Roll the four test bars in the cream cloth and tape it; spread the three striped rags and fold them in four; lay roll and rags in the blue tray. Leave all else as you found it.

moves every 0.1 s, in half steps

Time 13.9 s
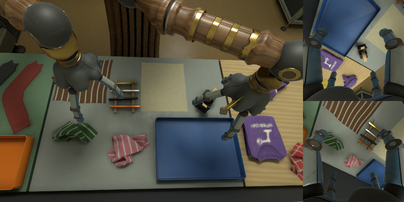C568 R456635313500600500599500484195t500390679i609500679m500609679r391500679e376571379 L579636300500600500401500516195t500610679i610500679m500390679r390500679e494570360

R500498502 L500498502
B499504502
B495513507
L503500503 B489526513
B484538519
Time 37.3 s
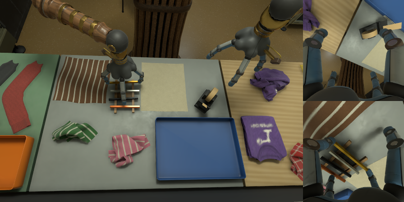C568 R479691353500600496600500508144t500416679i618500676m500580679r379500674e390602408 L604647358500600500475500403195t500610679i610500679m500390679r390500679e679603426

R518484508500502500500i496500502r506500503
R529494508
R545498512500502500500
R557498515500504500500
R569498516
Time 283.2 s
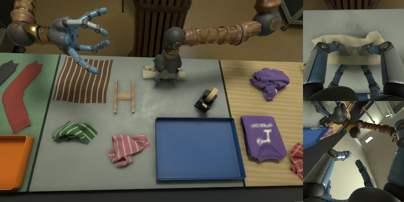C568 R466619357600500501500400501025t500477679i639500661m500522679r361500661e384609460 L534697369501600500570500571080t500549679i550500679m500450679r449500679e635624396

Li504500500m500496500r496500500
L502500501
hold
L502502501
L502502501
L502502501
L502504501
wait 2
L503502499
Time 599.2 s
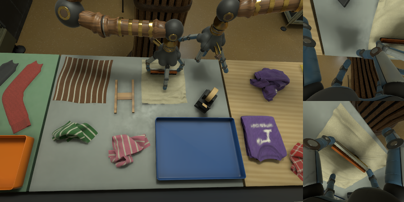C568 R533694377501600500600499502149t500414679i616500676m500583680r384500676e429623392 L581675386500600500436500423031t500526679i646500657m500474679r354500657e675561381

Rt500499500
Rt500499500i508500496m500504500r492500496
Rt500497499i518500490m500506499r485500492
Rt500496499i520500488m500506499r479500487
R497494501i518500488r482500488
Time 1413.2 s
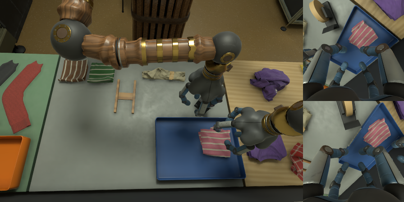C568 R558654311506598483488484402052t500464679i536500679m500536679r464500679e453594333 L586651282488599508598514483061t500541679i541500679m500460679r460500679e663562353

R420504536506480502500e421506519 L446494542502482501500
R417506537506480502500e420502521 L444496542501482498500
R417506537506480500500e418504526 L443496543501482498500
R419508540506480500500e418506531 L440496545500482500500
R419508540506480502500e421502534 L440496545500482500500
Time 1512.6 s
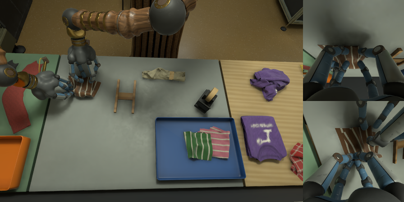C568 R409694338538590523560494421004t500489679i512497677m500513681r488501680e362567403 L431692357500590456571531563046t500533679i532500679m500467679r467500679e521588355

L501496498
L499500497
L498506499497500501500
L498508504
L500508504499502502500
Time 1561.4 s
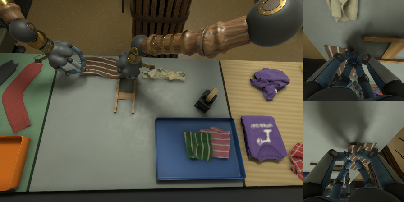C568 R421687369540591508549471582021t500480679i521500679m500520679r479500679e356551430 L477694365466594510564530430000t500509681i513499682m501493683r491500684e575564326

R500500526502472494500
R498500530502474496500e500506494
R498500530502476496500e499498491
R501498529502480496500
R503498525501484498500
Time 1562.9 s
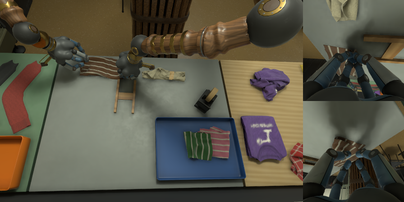C568 R421689382539588525511468594028t500476679i524500679m500524679r476500678e356553430 L477695365466594510564530430000t500509681i513499682m501493683r491500684e575564326

R501512509498488499500
R502512510497488501500
R502512510498490499500
R502510505498494499500
R501510503498498499500
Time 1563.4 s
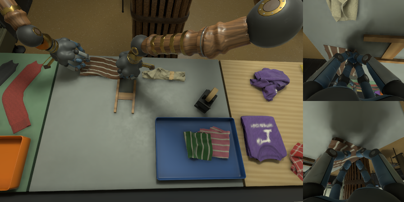C568 R421692384538589527503470595030t500476679i525500679m500525679r475500679e356556429 L477695365466594510564530430000t500509681i513499682m501493683r491500684e575564326

R503512503498500499500
R501512503
R501510503498502499500
R502510501
hold
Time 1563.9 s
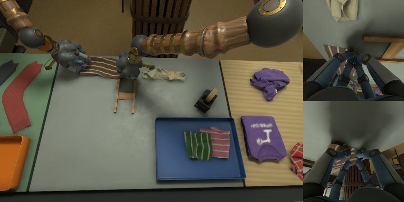C568 R421695384539588526503471596029t500477678i523501678m500525679r475500679e356559430 L477694365466594510564530430000t500509681i513499682m501493683r491500684e575564326

hold
Rt500498501i502499501
hold
Rt500495501i505499501m500502500r497500500
Rt500488501i512499501m500508500r492500500
R504500502501500503500t500480501i520499501m500513500r486500501
R504500500503508503500t500473500i527499500m500517500r483500500e500498489
R503502499502518501500t500468500i533499500m500518500r482500500
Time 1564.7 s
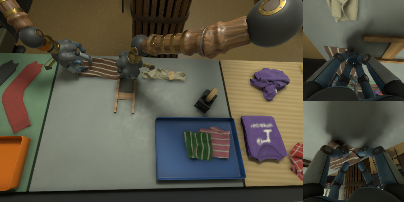C568 R421695384538589526504471595047t500467677i532500677m500534679r466500679e356559429 L477694366466594510564530430000t500509681i513499682m501493683r491500684e575564326

R503502497500522500500t500468500i535500500m500516500r484500500
R503504497502520501500t500471502i532501502r490500500
R503506499503518499500t500477503i528502503
R501508498503518499500t500496503i503502503m500488497r512500497
R503508499503518499500t500512501i483502499m500474492r526500492e501512507
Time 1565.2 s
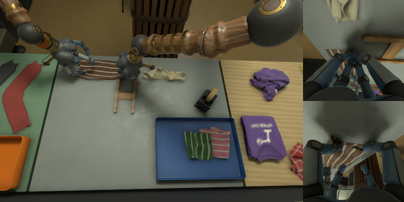C568 R422694382541589519521471593090t500442675i553498674m500552679r448500679e356558435 L477695366466594510564530430000t500509681i513499682m501493683r491500684e575564326

R504508500503516499500t500522497i469502493m500464486r535500486e500508504
R507504499503514497500t500520496i471501491m500472488r527500488
R508498497503514499500t500511498i484500496m500488496r512500496
R508494497502512501500t500501502i500500504m500502505r498500505
R507496499502510501500t500484507i527500511m500535513r466500513
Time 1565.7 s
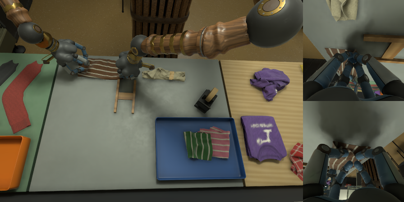C568 R423695381544589514535469589031t500466673i524500669m500517668r483500668e356559437 L477694365466594510564530430000t500509681i513499682m501493683r491500684e575564326

R506496496500510500500t500481506i529500509m500536511r465500511
R506496496500510500500
R503498497500508500500t500489503 L501500503
R503500497500508500500t500491502i508500502
R504500495500508500500t500491502i508501502
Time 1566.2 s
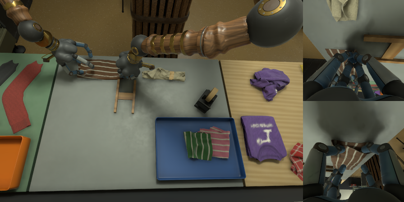C568 R424693379545589510542469585081t500451678i548499678m500552679r449500679e356559438 L477695366466594510564530430000t500509681i513499682m501493683r491500684e575564326

R506500496501508498500t500491502i509501502
R506500496501506498500t500492502
R506500496500506500500t500492502i508501502
hold
hold
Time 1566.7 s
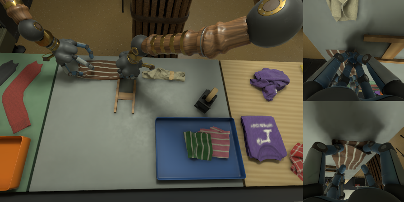C568 R425693378545589508547469583086t500446679i553500679m500552679r448500679e356559439 L477695366466594510564530430000t500509681i513499682m501493683r491500684e575564326

Rt500495501
hold
Rt500496501
hold
Rt500501500i500500501m500497500r503500500 Lt500472481i459501470m499541472r542500472
R501502503t500505500i496500500m500495500r505500500 L499498502t500487489i477501483m499526483r528500482
R499498502t500505500i495500500m500495500 L499496502t500513496i509501496m499495495r497500494
R498494504t500505500i495500500m500496500r504500500 L499494502497500501500t500532499i528501498m499465497r467500496
R497488503t500505498i493500498m500493498r507500498e500490496 L499494502t500531500i529500499m499464498r465498496
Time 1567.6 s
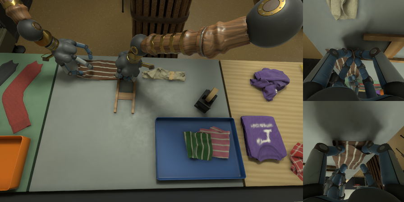C568 R424692378546589508547469583075t500452679i548500679m500547679r454500679e356559439 L476694365466594509564530430033t500530679i527500679m500478679r477501679e575564326

R495482502t500514495i480500493m500480493r520500493e499488502 L499496502t500522500i526500500m499472500
R490478502t500521492i470500488m500470487r530500487e500486506 L497496501498500499500t500510500i513500500m500484500r485500500
R488472504t500498501i501500501m500501501r499500501 L497496501t500504500
R488468504t500489504i515500506m500516506r483500506 L497494501497498501500r498500500
R488472504t500487505r479500508 L498494499497498501500
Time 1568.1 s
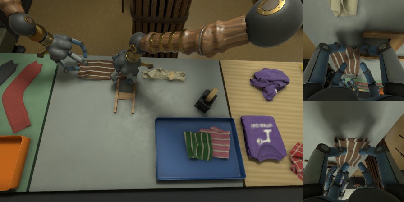C568 R421686378545589508547469583063t500457678i540500677m500539677r461500677e356553442 L475693365466594507565529430071t500545679i546500679m500454679r454500679e575564326

R488478504m500510503 L499494502
R488482508500506504500 L499488502496500498500
R488488512500510511500 L497478503495498496500
R488490519500512515500 L492470503494498493500
R488490523498512514500e503460499 L490468502494498493500
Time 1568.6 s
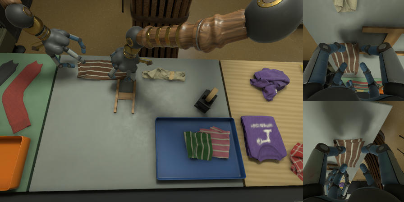C568 R417682380540592505554472580071t500454679i545500679m500545679r454500679e356546445 L474689365469595504566525429072t500545679i546500679m500454679r454500679e572560326

R488490528499512513500e503464508 L488472502492498492500
R489492532499512513500e505472515 L485480500492498492500
R491494533500510511500 L480488496495498491500
R491494533500510511500 L472492488495500487500
R491496531501508509500 L466496482495500485500e432482517
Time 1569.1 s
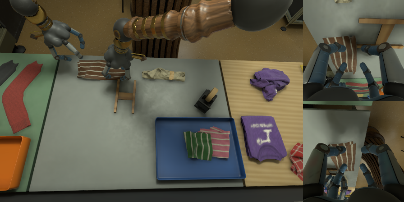C568 R413681389529596501566480573071t500454679i545500679m500545679r454500679e358537450 L468684363478598498569514429072t500545679i546500679m500454679r454500679e561554328

R492496529499506508500 L460498477495500487500e431484519
R494496524500504506500 L457498473495500487500
R497496518500504504500 L456496475495498487500
R500496511 L456496480495498487500
L462500487495500487500
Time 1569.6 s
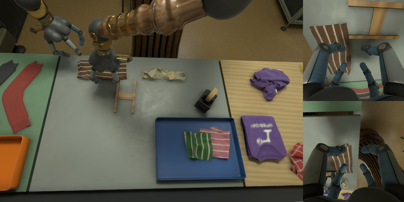C568 R411680393525597500569483571071t500454679i545500679m500545679r454500679e359535455 L456684356491599494571502429072t500545679i546500679m500454679r454500679e545553333

L465504496494500489500e441510527
L467508501492500492500e445508529
L470514505492500494500e447514528
L474518504492498494500
L481520505493498495500
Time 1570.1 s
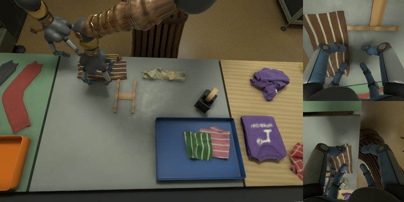C568 R411680393525597500569482571071t500454679i545500679m500545679r454500679e359536455 L448688356499599488571492430072t500545679i546500679m500454679r454500679e531557340

L484510502495500496500
L494508504
L500502504498500499500
hold
hold
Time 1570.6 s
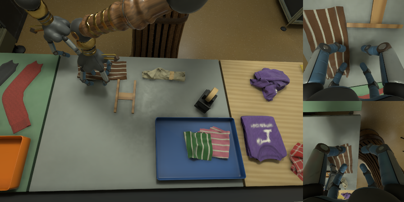C568 R411680393525597500569482571071t500454679i545500679m500545679r454500679e359535455 L446690356501599486571490430072t500545679i546500679m500454679r454500679e527558343

L504508502
L506518502502500501500e496516505
L507522503e496518505
L506520502e498518504
L506516502e498514504
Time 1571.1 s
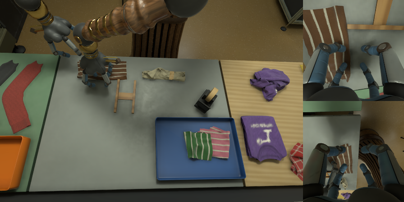C568 R411680393525597500569482571071t500454679i545500679m500545679r454500679e359535455 L447695356501599487571490430072t500545679i546500679m500454679r454500679e527561343

L502508501
L501506503
L503508503
hold
L504502502500500500500m500499500
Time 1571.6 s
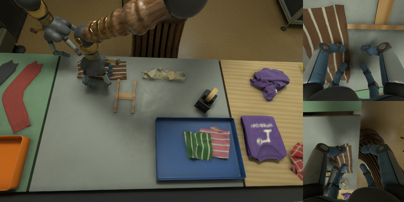C568 R411680393525597500569482571071t500454679i545500679m500545679r454500679e358535454 L447696356500599487571491430071t500545679i545500679m500455679r454500679e527563344

hold
hold
L504502502t500495500i496500501m500504501r505500500
hold
Lt500495500i496500500m500504500r505500500
Lt500495500i495500500m500505500r505500500
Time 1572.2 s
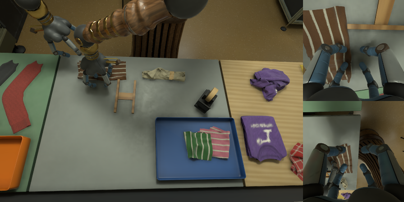C568 R411680393525597500569482571071t500454679i545500679m500545679r454500679e358535454 L447696356500599488571491430062t500541679i541500679m500459679r459500679e527563343

Lt500495500i495500500m500505500r505500500
Lt500495500i495500500r505500500
Lt500495500i495500500m500504500r505500500
Lt500495500i496500500m500504500r505500500
Lt500495500i496500500m500504500r505500500
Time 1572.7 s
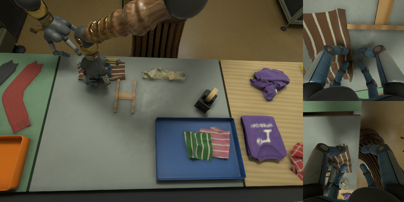C568 R411680393525597500569482571071t500454679i545500679m500545679r454500679e358535454 L447696356500599487571491430047t500532679i534500679m500466678r466500679e527563343

Lt500495500i496500501m500504501r506500500
Lt500495500i496500501m501504501r506500500
Lt500495500i495500500m501504500r506500500
Lt500495500i494499500m500505500r506500500
Lt500495500i494499500m500505500r506500500
